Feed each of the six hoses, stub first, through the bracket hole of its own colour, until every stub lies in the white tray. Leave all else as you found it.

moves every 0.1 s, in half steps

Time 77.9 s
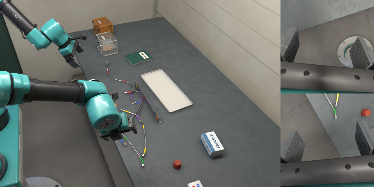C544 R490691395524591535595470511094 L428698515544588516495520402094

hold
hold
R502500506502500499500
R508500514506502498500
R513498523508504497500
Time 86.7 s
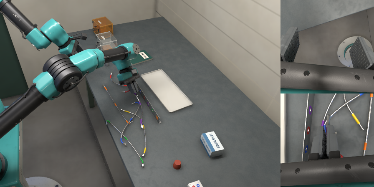C544 R501721484542579455427500432004 L428698515545588516495520402094

R512404460504468505500
R514404459502468503500
R516406458502468503500
R518408454502466503500
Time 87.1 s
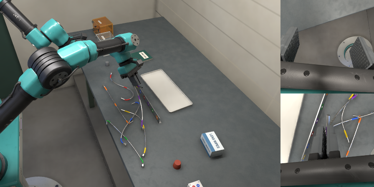C544 R504700475549581467445499416004 L428698515545588516495520402094

R520412450503466500500
R523416442502462499500
R525422438502460499500
R529428433500460497500
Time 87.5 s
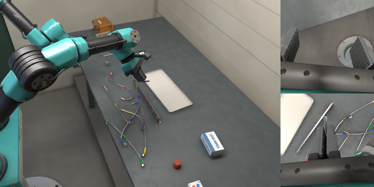C544 R509683462556581484472500404004 L428698515545588516495520402094

R530432427499458496500
R535452420499458496500
R537470414498458494500
R542496413496460495500
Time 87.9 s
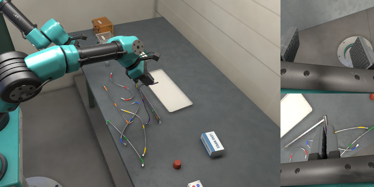C544 R517674445562579501503499400004 L428698515545588516495520402094

R542514413496460495500
R542526413498462494500
R538528415497464492500
R531538436498466491500
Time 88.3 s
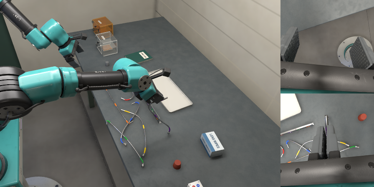C544 R526679427563576517530496405004 L428698515545588516495520402094

R520546467498470491500
R498552517501482494500
R477552565504494499500
R468550587506500501500
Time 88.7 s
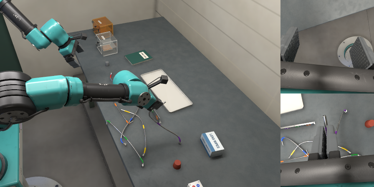C544 R524690433563574525540497409004 L428698515544588516495520402094

R467552588506500501500
R469552584506502501500
R468560583504504502500
R468562577503506500500
